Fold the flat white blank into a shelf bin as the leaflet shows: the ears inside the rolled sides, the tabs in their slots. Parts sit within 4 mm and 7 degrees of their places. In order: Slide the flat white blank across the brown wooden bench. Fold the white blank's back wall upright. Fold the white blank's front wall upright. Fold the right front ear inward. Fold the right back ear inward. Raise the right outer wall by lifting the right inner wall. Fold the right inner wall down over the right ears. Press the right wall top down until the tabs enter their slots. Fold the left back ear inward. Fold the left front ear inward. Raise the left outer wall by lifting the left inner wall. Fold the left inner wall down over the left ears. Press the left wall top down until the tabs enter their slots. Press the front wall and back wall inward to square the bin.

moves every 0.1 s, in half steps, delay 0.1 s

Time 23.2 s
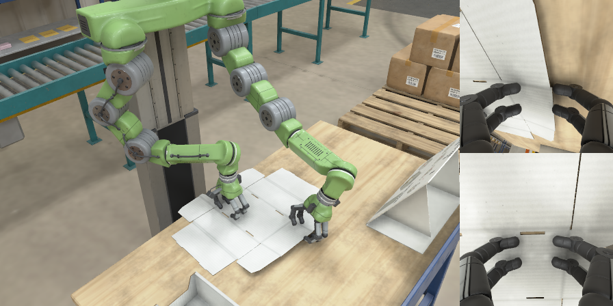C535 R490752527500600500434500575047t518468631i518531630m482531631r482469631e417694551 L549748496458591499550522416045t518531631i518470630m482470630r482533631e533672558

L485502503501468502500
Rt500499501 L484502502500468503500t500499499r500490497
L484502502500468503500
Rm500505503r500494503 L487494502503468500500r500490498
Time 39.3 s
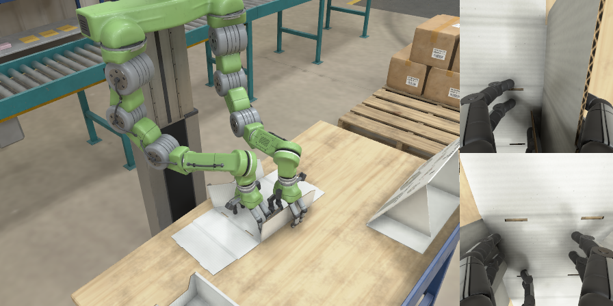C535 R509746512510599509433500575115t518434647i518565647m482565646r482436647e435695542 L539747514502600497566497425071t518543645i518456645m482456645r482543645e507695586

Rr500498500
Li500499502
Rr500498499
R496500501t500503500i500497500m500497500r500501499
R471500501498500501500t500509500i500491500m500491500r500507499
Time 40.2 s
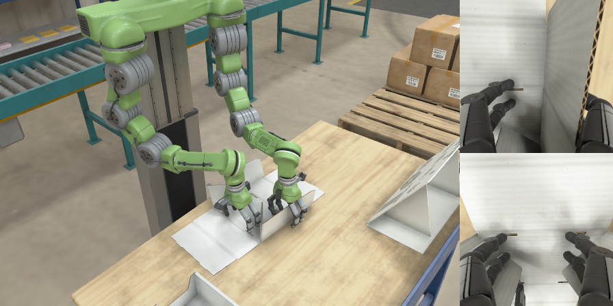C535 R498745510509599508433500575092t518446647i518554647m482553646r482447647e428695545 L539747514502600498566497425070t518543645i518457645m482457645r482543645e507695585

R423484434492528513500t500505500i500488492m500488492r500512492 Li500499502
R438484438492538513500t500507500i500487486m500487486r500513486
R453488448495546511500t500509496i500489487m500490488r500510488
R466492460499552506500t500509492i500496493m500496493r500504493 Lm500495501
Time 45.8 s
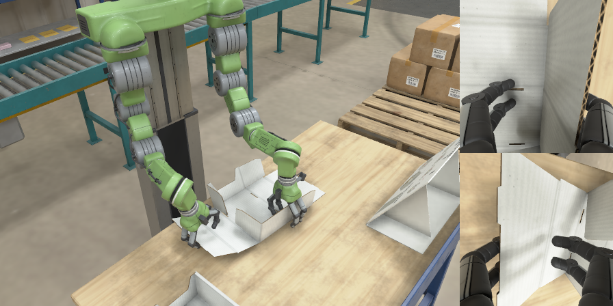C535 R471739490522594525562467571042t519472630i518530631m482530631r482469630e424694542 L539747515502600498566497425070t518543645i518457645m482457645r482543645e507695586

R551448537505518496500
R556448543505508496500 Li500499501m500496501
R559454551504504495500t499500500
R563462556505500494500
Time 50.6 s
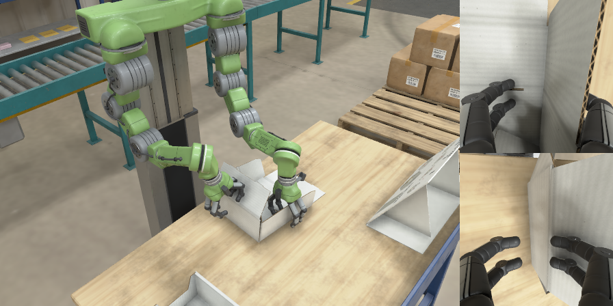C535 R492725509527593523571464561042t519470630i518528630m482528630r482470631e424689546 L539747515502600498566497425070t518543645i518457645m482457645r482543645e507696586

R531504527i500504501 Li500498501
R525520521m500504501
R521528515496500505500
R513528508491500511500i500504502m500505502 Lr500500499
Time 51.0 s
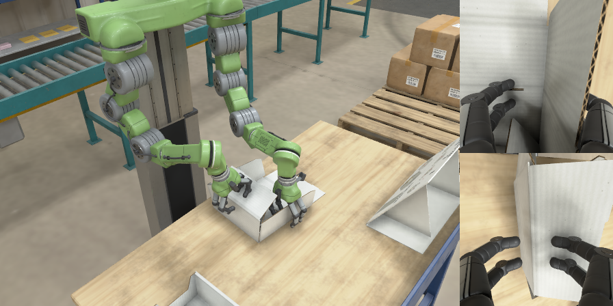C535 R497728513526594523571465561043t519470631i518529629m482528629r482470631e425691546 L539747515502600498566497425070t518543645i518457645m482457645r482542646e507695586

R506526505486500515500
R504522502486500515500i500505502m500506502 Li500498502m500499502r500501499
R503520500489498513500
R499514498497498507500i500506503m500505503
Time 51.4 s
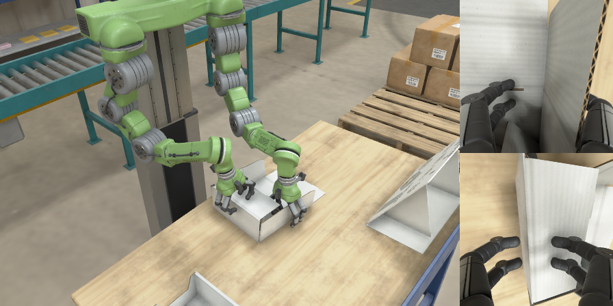C535 R498730513519597515573476564043t519470631i518529629m482530629r482470631e426691546 L539747515502600497566497425070t518543645i518457645m482457645r482543645e507695586

R498510497504500499500i500506504
R498504497508500494500i500506504m500505504
R496496495509500491500i500505504
R496494495505500494500
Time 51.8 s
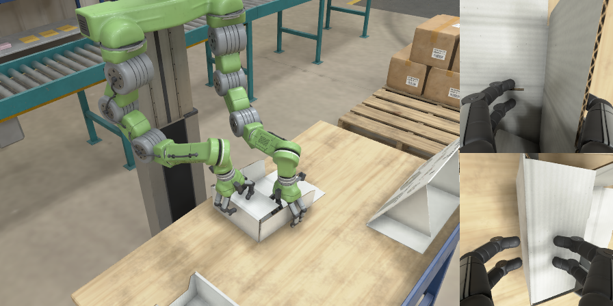C535 R497729513523595520572470563048t519470630i518534632m482533632r482470631e425691546 L539747515502600498566497425070t518543645i518457645m482457645r482543645e507695586

Ri500501501m500501501
Ri500499500
Rm500499500 Li500497501
Ri500498500m500498499
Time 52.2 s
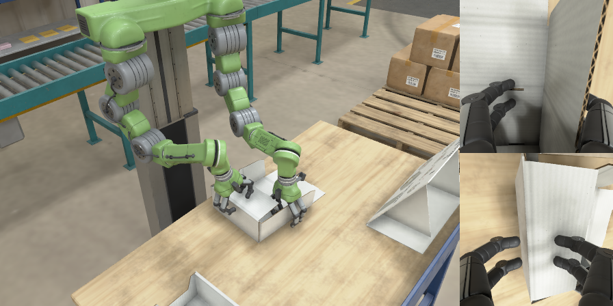C535 R497729513524595520572469562048t519470631i518534632m482534632r482470631e425691546 L539747515502600498566497425070t518543645i518457645m482457645r482543645e507695586

Ri500497499m500498499
Rm500498499
Ri500497499m500498499
Ri500497500
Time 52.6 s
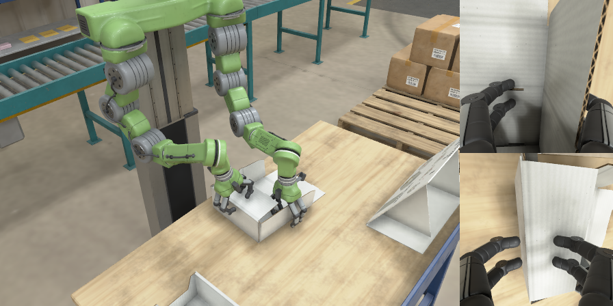C535 R497729513524595520572469562046t519470630i518532631m482532631r482470631e425691546 L539747515502600497566497425070t518543645i518457645m482457645r482543645e507695586

Rm500498500
hold
Ri500498500 Li500497502
Ri500498500
R500512497496500505500 Lm500499501
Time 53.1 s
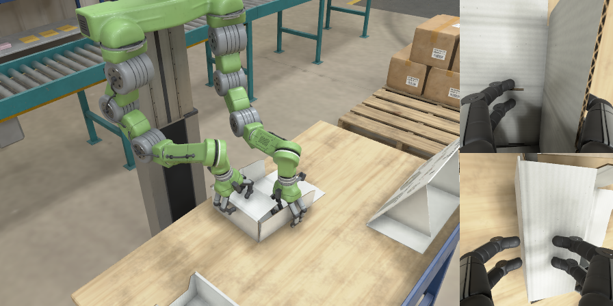C535 R497728513524595520572469562045t519470630i518531631m482530631r482470631e425691546 L539747515502600497566497425070t518543645i518457645m482457645r482543645e507695586

R500522497491500511500
R502528499486500518500
R503528500482500520500
R503526500482500520500
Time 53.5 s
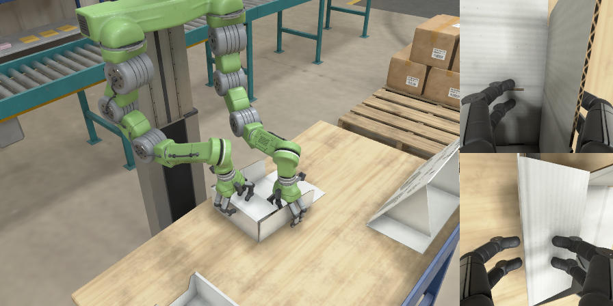C535 R497732513515598513574480564044t519470630i518530630m482530630r482470631e427690545 L539747515502600498566497425070t518543645i518457645m482457645r482543645e507695586

R502528499484500519500
R502522499488500514500m500501501
R499516498i500501502
R498510497i500502502
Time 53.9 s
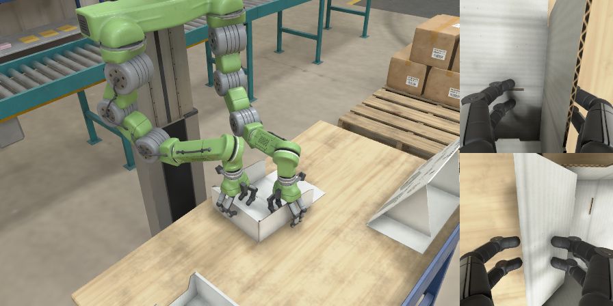C535 R498735513505600504575493565043t519470630i518529629m482530630r482470631e428690545 L539747515502600498566497425070t518543645i518457645m482457645r482543645e507695586

Li500496501
R499508496t499502500i500501502r500501500
R514524478498500504500t499508500i500500501r500507500
R532546452496500508500t500513500r500512500 Li500496502m500500502
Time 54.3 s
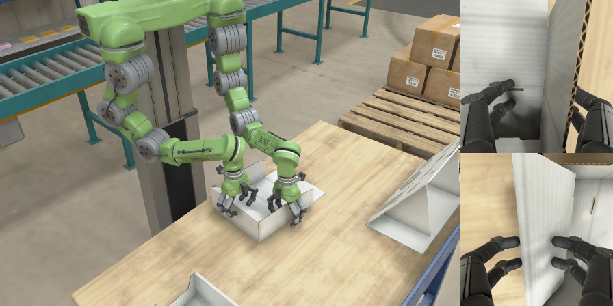C535 R498736513505600504575494565043t518471631i518530630m482531631r482470631e430691544 L539747515502600497566497425070t518543645i518457645m482457645r482543645e507695586

R531560453493500507500r500512500
R513562473493500507500t500497499i500497499m500496499r500501499 L499530506i500495502m500499502
R501548492495500506500t500501496i500485494m500485494r500508494
R498528497494500505500t500508494i500476489m500476489r500516489
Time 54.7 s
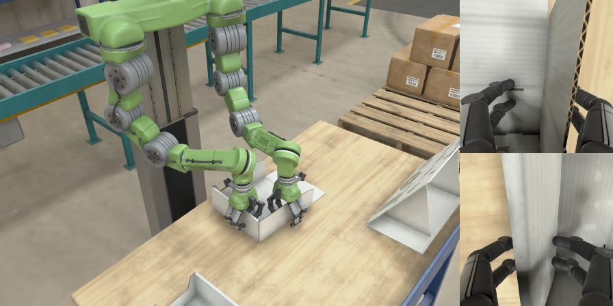C535 R502746506500600501576500565036t519478631i518531631m482531631r482478631e436693541 L539747515502600497566497425070t518543645i518457645m482456645r482543645e507695586

R495512494497500500500t500513494i500477489m500477489r500521488
R493504493502498496500t500510496i500483492m500483492r500519490
R491504491505498494500t500508497i500485493m500485493r500518491
R493502493507500493500i500489495m500489494r500515493 Lm500501502
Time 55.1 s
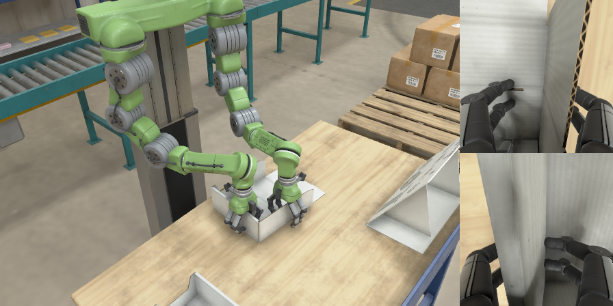C535 R501749505499600499576501565017t519484626i518517626m482517626r482484626e435694542 L539747515502600498566497425070t518543645i518457645m482456645r482543645e507695585

R493500493505500494500t500502500m500491496r500512495
R491498491505500494500
R491498491505498494500m500492496
R490500490504498495500m500492495 L497530510m500502502
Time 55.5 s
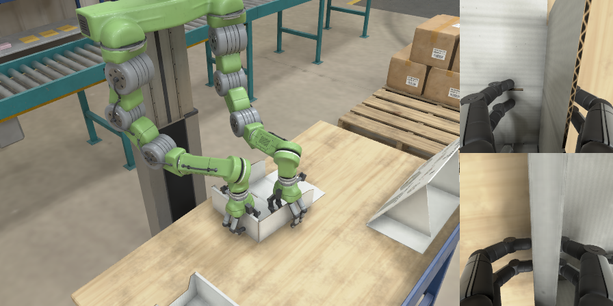C535 R500750504504600504576494565009t519488625i518513625m482513626r482490625e433695542 L539747514501600498566497425071t518543645i518456645m482456645r482543645e507695585

R490500490t500511496i500482491m500482491r500517492 Li500497502
Ri500481492
Rt500508498i500481491
Ri500480489m500480488
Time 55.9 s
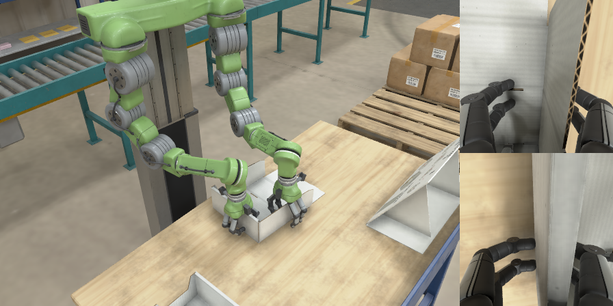C535 R500749503507600505575492565005t519493625i518514627m482514628r482492626e432695542 L539747514501600497567497425070t518543645i518457645m482456645r482543645e507695585

Ri500481489m500481488
R500502497r500515490 L500500497500500500500m500502501
hold
L500502497i500498501
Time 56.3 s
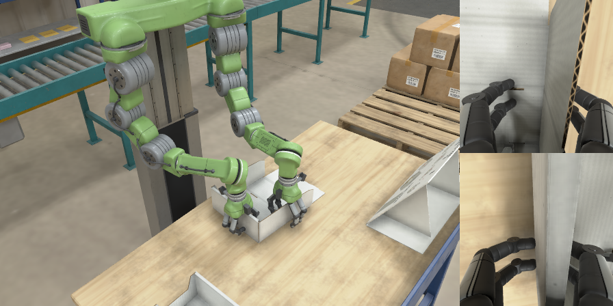C535 R500749503506600505575492565005t519492626i518514628m482514628r482492627e432695542 L539747514500600499567500426072t518543645i518455647m482458646r482543645e508695584

Ri500482489m500482489 Li500502500m500499499
R496502501
R494502499t500505498i500484491m500484490r500513492 L498508504i500503499
R492504496t500504498i500485491m500485491 L497522510496500495500
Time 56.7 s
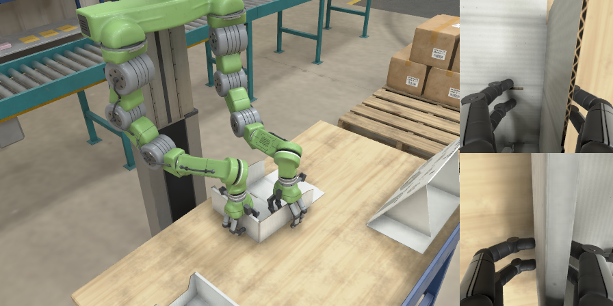C535 R500749503506600505575492565005t519492626i518514628m482514628r482492627e432695542 L538747514501600498567498426073t518543645i518455645m482457645r482543645e507695585

R492504496498500501500t500503498i500486492m500486491r500512493 L497528512495502494500i500503500
R500506503493500507500t500503499m500486492r500511494 L498528511i500504501
R504506505493500510500t500502499i500487493m500487492r500510494 L501528509
R504506505i500488494m500488493 Li500502503m500497502
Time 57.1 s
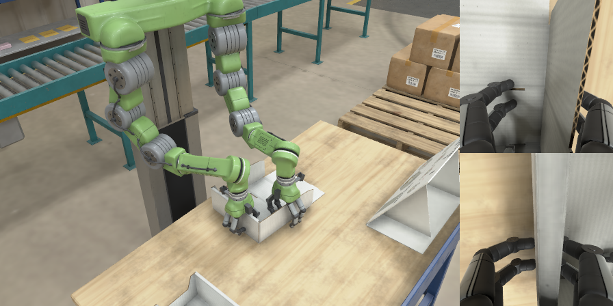C535 R500749503503600502575497566005t519492626i518513628m482513628r482492627e433694542 L538748515502600497567496425070t518543645i518457643m482459644r482543645e506696586

Ri500489494
Rt500504498 Lm500496503
Rr500512493 Lm500496503
R500506503500500503500t500502499i500494497m500494497r500507497 Li500503503m500495503
R500506503498500504500t500501500i500499500m500499500r500501500 L501524509i500503503
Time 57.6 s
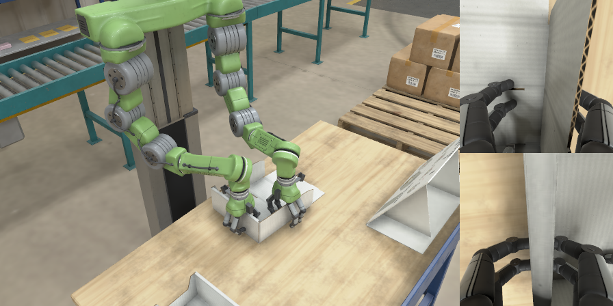C535 R500749503502600501576498565005t519491626i518512628m482512628r482491627e434694541 L538748514502600498566497425071t518543645i518456644m482459644r482543645e507695586

R499506508t500499500i500501500m500501500r500499500 Li500503503m500494502
R493504517t500498500i500502500m500502500r500499500
R485508528t500498500i500502500m500502500r500498500 Lm500494502
R482510533t500498500i500503500m500503500r500498500 Lm500494502
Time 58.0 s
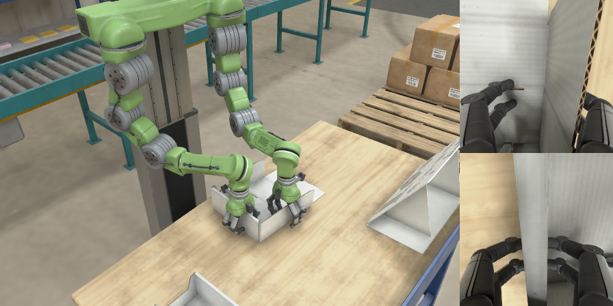C535 R499749505500600500576500565008t519489627i518513628m482514628r482489628e433694542 L538747514502600498566497425071t518543645i518456645m482459645r482543645e507695586

R483516532t500491503i500509501m500508501r500490501
R488520524t500483504i500513502m500513502r500483502 L500526510i500504502m500493501
R490524517t500483504r500483502 Li500504502
R492524513t500492502r500492501 Lm500492501
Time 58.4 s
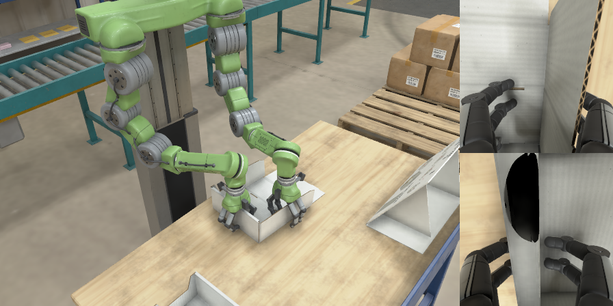C535 R497750509501600501576499565026t519479630i518521629m482521629r482479629e429695545 L538747514502600498566497425071t518543645i518456645m482459646r482543645e507695586

Rt500499501i500503501 Lm500492501
Rt500502499
Li500505502m500491501
hold
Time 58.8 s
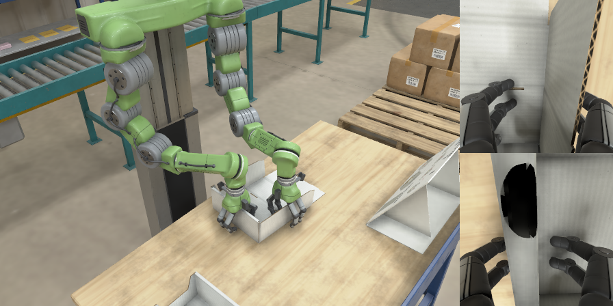C535 R497751510501600502576498565040t519472631i518528630m482528630r482471630e429695545 L538747514502600498567497425071t518543645i518456645m482459646r482543645e507695586

hold
R490508510t500505500i500495500m500495500r500504500 L501508514503502500500t500505501i500500503m500484501r500505501
R489494508 L504492522510504507500t500511501i500492503m500477500r500511501
R491494504t500504500i500495500m500495500r500504500 L522480534514504512500t500515501i500482502m500472498r500515501
R492496499t500502500i500495500m500495500r500504500 L539470544516502516500t500516500i500478499m500486499r500517500
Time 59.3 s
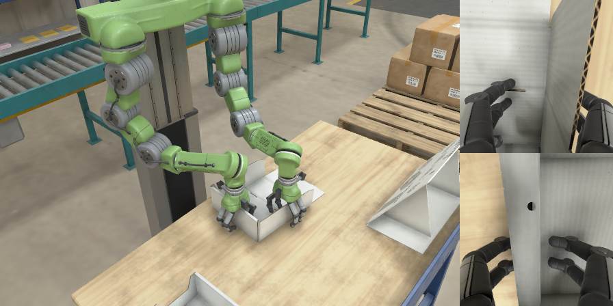C535 R496750511500600502576499565032t519476631i518524630m482524630r482474630e428695546 L539747518497600504565505424083t518551646i518452648m482441647r482550646e509693584

Rt500502500i500495500m500495500r500504500 L549474554518500519500t500511500i500485498m500497500r500512500
Rt500502500i500495500m500495500r500504500 L552480559520500520500t500507500i500493498m500504501r500507500
Rt500503500i500495500m500495500r500504501 L549482561518500519500
Rt500504500i500495500m500495500r500504501 L539484561517500517500t500501500
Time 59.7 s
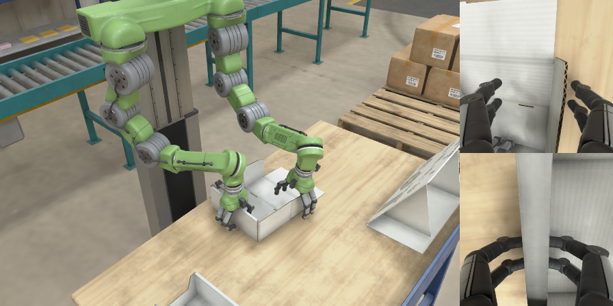C535 R495750510500600500576500565024t519478631i518518630m482518630r482479630e427695546 L549741530483597518563525426115t518565647i518435647m482433646r482565646e518685582

Rt500504500i500495500m500495500r500505500 L504488556512500513500
Rt500504500i500495500m500495500r500505500 L465494547505500511500
R497504502t500504500i500495500m500495500r500505500 L440502536495500504500
R497508502t500504500i500495500m500495500r500505500e502504499 L430508526488500497500e444508560
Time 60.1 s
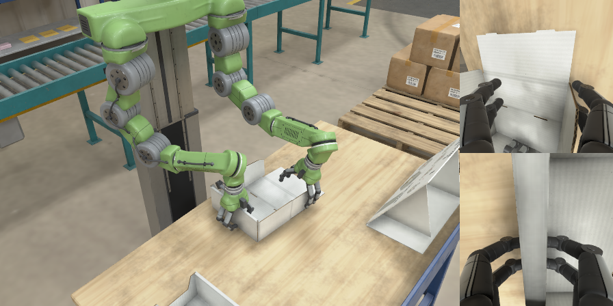C535 R495750510500600500576500565013t519483631i518512631m482512630r482484631e427695546 L548740541474594523560535428115t518566646i518435647m482434646r482566646e514682589

Rt500501500i500495500m500495500r500499500e502502499 L428512513481500491500
Rt500499500i500495500m500501500r500499500 L428516500476498488500
Rt500501499i500500499m500499499r500502499 L431520490475498486500
Rt500508496i500492494m500491494r500512494 L438518478477498485500r500498501
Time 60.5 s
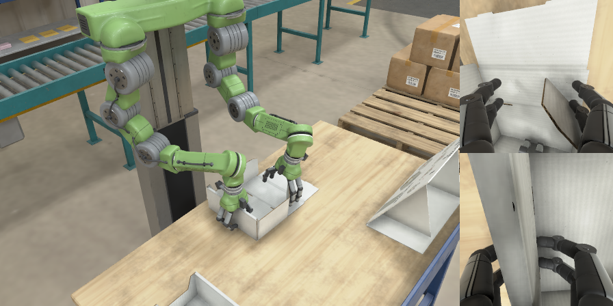C535 R495750510500600500576500565007t519484631i518508631m482509631r482485631e427695546 L535742543480597511563521425115t518566646i518435647m482434646r482566646e504687600

Rt500514492i500484488m500481488r500520488 L443514465479498488500
Rt500517489i500479483m500477483r500524483 L449510453484498492500
Rt500516490i500479485r500523484 L459508443488500497500
Ri500479484 L472504437490500500500
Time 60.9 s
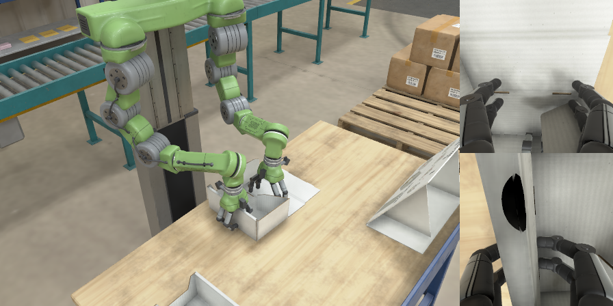C535 R495750510500600500576500565004t519486630i518507629m482508630r482487630e427695546 L523745535490599495565503425115t518566646i518434647m482434646r482565647e497695607

L489502444
Ri500478484 L501500457
L501500477r500502499
L500498497
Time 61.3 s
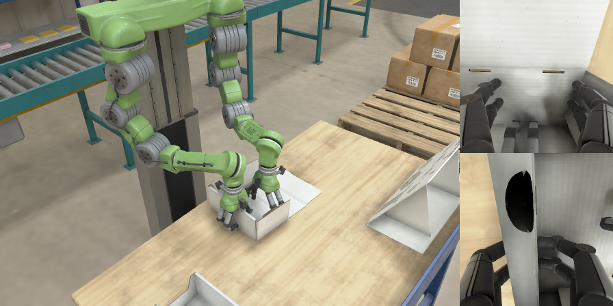C535 R495750510500600500576500565004t519487630i518507630m482507630r482487630e427695546 L519746523490599492566500425115t518566646i518434647m482434646r482563648e499695600

L504498529r500505498
L510496559500500497500r500506498
L527496579504500495500r500505499
R497504502 L545496586505502494500
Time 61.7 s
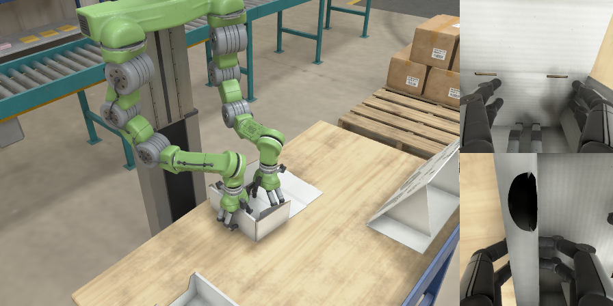C535 R495750510500600500576499565004t519487630i518507630m482507630r482487630e427695546 L520745528491599491566500425115t518566647i518434647m482434646r482565647e498696605

L555494583506508488500r500502500
L557492580507512483500r500499500
L555490576505518476500r500498500
L553488577506522474500
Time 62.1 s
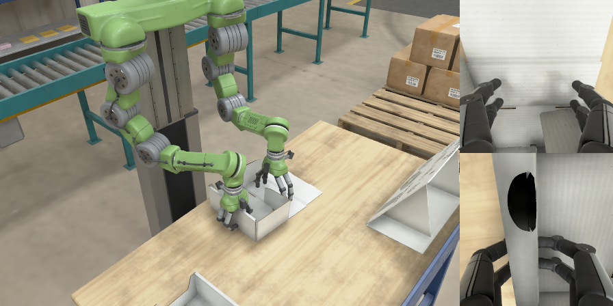C535 R495750510500600500576500565004t519487630i518507630m482507630r482487630e427695546 L532744546498600495562497421115t518566646i518434647m482434646r482568646e494694615

L550486580502524476500
L540488582499524478500
L506490577497516482500
L474492563493506487500
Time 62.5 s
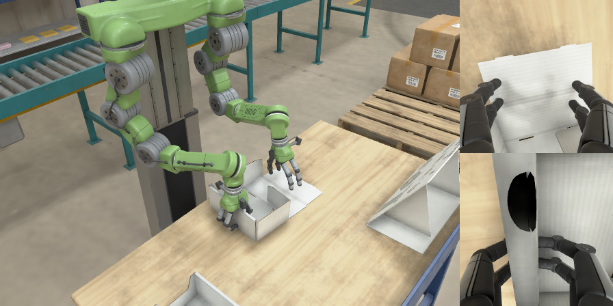C535 R495750510500600500576500565004t519487630i518507630m482507630r482487630e427695546 L543741565516599493545487411115t518566646i518434647m482434646r482566646e482692629

Rr500524483e498500501 L457494536489496491500e447500567
L451496508483488493500
L454496481478482496500
L465496461476478500500
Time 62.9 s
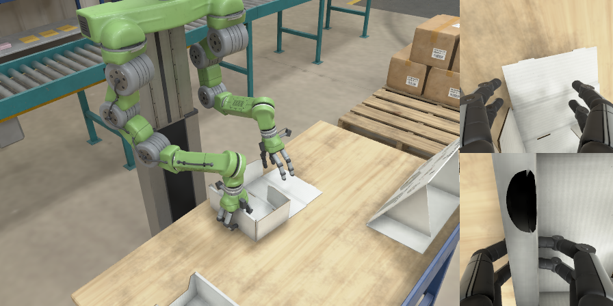C535 R495750510500600500576500565004t519487630i518507630m482507630r482487630e427695546 L535740571522596485546476414115t518566646i518434647m482434646r482566646e475692640

L489498447475478506500
L509502434477480512500
L517508424491488519500
L510512419508496524500
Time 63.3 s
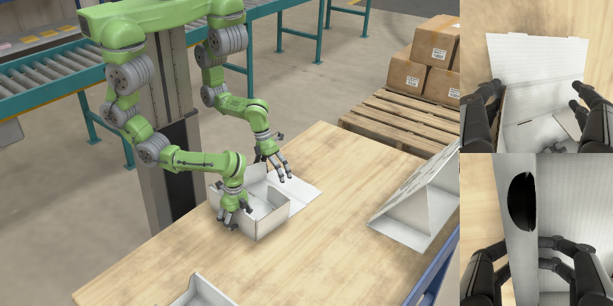C535 R495750510500600500576500565004t519487630i518507630m482507630r482487630e427695546 L532739559522593472560464428115t518566646i518434647m482433646r482566646e477694641

L496514419516500526500
L479516424519502526500m500502501
L462516434520504525500
L447512444518504522500
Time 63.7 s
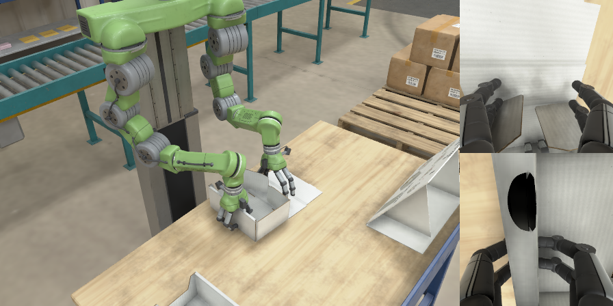C535 R495750510500600500576500565004t519487630i518507630m482507630r482487630e427695546 L531743542504598481566483426115t518566646i518434647m482434646r482566646e491698620

L434510456512502516500m500502501
L426508472505500514500
L431504490m500501500r500499501
L446500504498500504500
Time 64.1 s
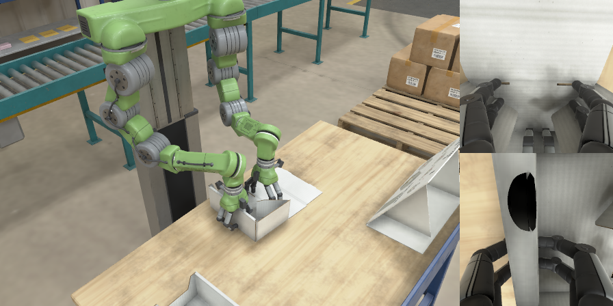C535 R495750510500600500576500565004t519487630i518507630m482507630r482487630e427695546 L517746533491599492566499424115t518566646i518434647m482436647r482566646e496698609

L469500508
Lm500498499
Lm500497499
hold
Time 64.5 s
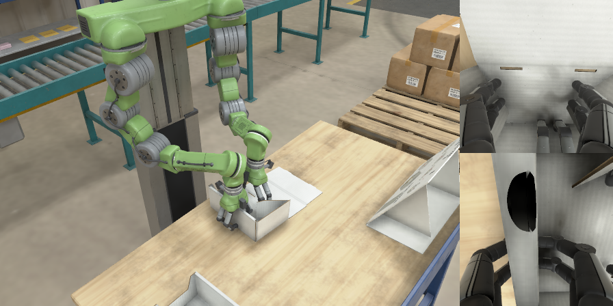C535 R495750510500600500576500565004t519487630i518507630m482507630r482487630e427695546 L510746533490599491566500425115t518566646i518434647m482437647r482565647e495698612

L498498501m500497499
Lm500497499r500501499
Lm500497499
Lm500497499
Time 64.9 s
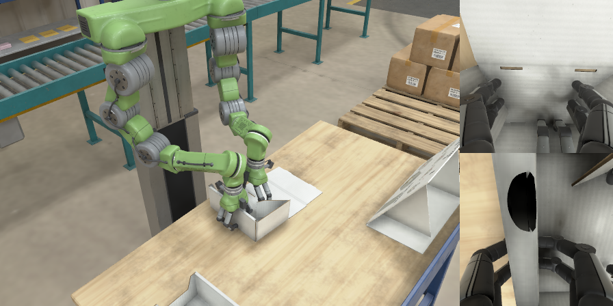C535 R495750510500600500576500565004t519487630i518507630m482507630r482487630e427695546 L510746533489599491566500425115t518566647i518434647m482436647r482565647e495698612

L510500500t500495500i500504500m500504500r500496500
L539498499502500499500t500489500i500510500m500510500r500491500
L566498506502500496500t500488500i500512500m500512500r500488500
Ri501478485m501478483r501525482 L584496524504500495500t500492500i500512500m500512500r500488500
